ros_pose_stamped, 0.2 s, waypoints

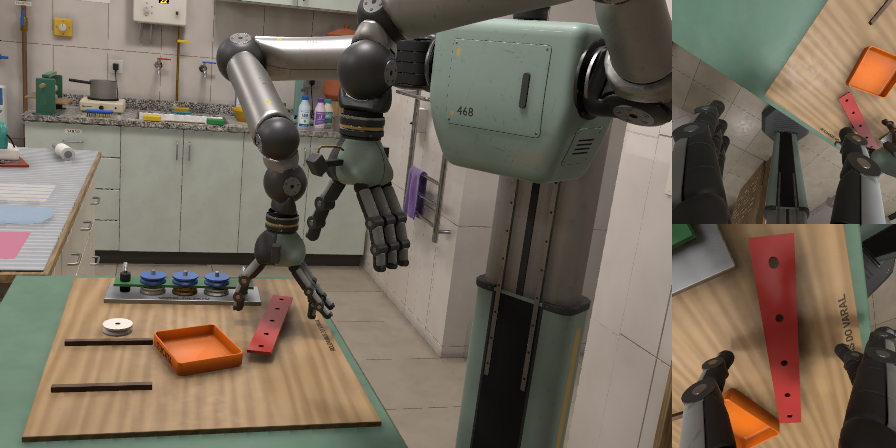R 414 -225 49, 0 0 -100, -65 76 0, 119, tips 0 -69 145, 23 98 134, 0 67 147, -23 98 133. L 542 63 262, 0 0 -100, 0 -100 0, 126, tips 0 76 145, 23 -74 147, 0 -74 147, -23 -74 147. Base. Camera 1247 709 527, -70 -67 -24, -71 70 9
right_pose: {position: {x: 0.4144, y: -0.2247, z: 0.0486}, orientation: {x: 0.345, y: -0.939, z: 0.002, w: 0.000}}
right_gripper: {position: 0.1185}
right_thumb: {thumb_x: 0.0000, thumb_y: -0.0690, thumb_z: 0.1453}
right_index: {index_x: 0.0230, index_y: 0.0975, index_z: 0.1336}
right_middle: {middle_x: 0.0000, middle_y: 0.0672, middle_z: 0.1466}
right_ring: {ring_x: -0.0230, ring_y: 0.0977, ring_z: 0.1335}
left_pose: {position: {x: 0.5418, y: 0.0631, z: 0.2625}, orientation: {x: -1.000, y: 0.000, z: 0.001, w: 0.001}}
left_gripper: {position: 0.1261}
left_thumb: {thumb_x: 0.0000, thumb_y: 0.0757, thumb_z: 0.1449}
left_index: {index_x: 0.0230, index_y: -0.0741, index_z: 0.1465}
left_middle: {middle_x: 0.0000, middle_y: -0.0741, middle_z: 0.1465}
left_ring: {ring_x: -0.0230, ring_y: -0.0741, ring_z: 0.1465}
base: {forward: 0.0000, left: 0.0000, turn_left: 0.000}

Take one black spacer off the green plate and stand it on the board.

right_pose: {position: {x: 0.4129, y: -0.2318, z: 0.0715}, orientation: {x: 0.269, y: -0.963, z: 0.003, w: -0.002}}
right_gripper: {position: 0.1013}
right_thumb: {thumb_x: 0.0000, thumb_y: -0.0595, thumb_z: 0.1453}
right_index: {index_x: 0.0230, index_y: 0.1022, index_z: 0.1288}
right_middle: {middle_x: 0.0000, middle_y: 0.0567, middle_z: 0.1467}
right_ring: {ring_x: -0.0230, ring_y: 0.1024, ring_z: 0.1289}
left_pose: {position: {x: 0.5415, y: 0.0632, z: 0.2625}, orientation: {x: -1.000, y: 0.000, z: 0.001, w: 0.001}}
